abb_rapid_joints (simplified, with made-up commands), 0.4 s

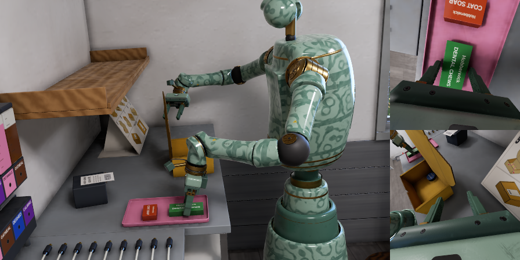R joints 54 59 -49 89 130 -68 -38, 549 -266 158, 30 73 -62, 92 -39 -1, 57. L joints 37 58 -43 104 80 -91 62, 479 359 24, 25 1 -97, 0 -100 -1, 67. Torso joints 335. Base. Camera 422 1560 648, 1 -96 -29, -100 1 -6
T_ROB_R: MoveAbsJ [54.4,59.2,-49.2,88.7,130.2,-68.3,-38.4], v10, fine, tool0;
T_ROB_R: g_MoveTo 57.0;
T_ROB_L: MoveAbsJ [36.8,58.2,-43.2,104.0,79.7,-91.2,61.9], v10, fine, tool0;
T_ROB_L: g_MoveTo 67.2;
Set_torso [335.0];
Set_base [0.0,0.0,0.0];

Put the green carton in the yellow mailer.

T_ROB_L: MoveAbsJ [36.9,58.1,-43.2,103.9,79.9,-91.4,61.9], v10, fine, tool0;
T_ROB_L: g_MoveTo 60.4;
